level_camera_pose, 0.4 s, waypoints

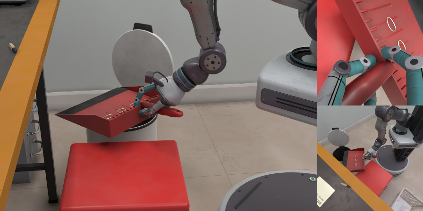R -38 539 1058, -73 68 7, 5 -5 100, 7, tips 0 2 119, 17 10 122, -7 4 123. Camera 1070, 0 44 90, 100 0 0
R490635514427568507505495600007t500500500i500500500m500500500

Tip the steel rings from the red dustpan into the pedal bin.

R486635530438577516531506595000t500509493i488493493m512493492
